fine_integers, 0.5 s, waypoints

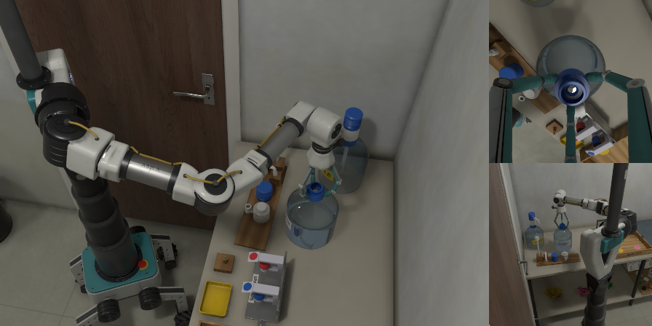R 693 -303 228, 0 -2 -100, -16 -99 2, 53, tips 0 -30 199, 29 18 199, -30 18 199. Base. Camera 191 -1153 1531, 19 61 -77, 95 -31 -1
69262,-30323,22762,31111,-2580,-26,5268,0,-2969,19894,2853,1807,19907,-2984,1780,19920,0,0,0

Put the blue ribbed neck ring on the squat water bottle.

69429,-30388,22467,28927,-11584,-163,3881,0,-1276,19426,438,552,19219,-482,319,19136,-9,27,1
